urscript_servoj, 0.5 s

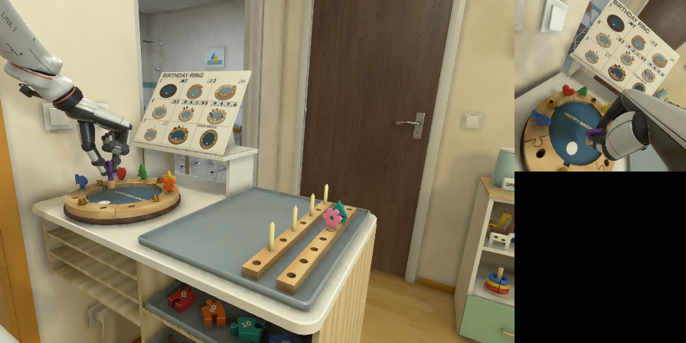R joints -47 5 111 -60 52 65, 526 359 131, 8 0 -100, 100 -5 8, 0, tips 22 52 177, 23 79 178, 9 64 89, -15 61 79, -31 59 72. Torso joints 387. Base. Camera 53 -385 326, 84 49 -24, 51 -86 4
servoj([-0.8202, 0.0880, 1.9334, -1.0400, 0.9008, 1.1343])
rq_move(255)
set_thumb([0.022, 0.052, 0.177])
set_index([0.023, 0.079, 0.178])
set_middle([0.009, 0.064, 0.089])
set_ring([-0.015, 0.061, 0.079])
set_little([-0.031, 0.059, 0.072])
set_torso([0.387])
set_base([0.000, 0.000, 0.0000])

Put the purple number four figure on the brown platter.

servoj([-1.0084, 0.1918, 1.8430, -1.0962, 1.0309, 1.2560])
set_thumb([0.023, 0.062, 0.174])
set_index([0.024, 0.069, 0.175])
set_ring([-0.014, 0.060, 0.080])
set_little([-0.030, 0.059, 0.072])
set_base([0.000, 0.000, 0.0004])
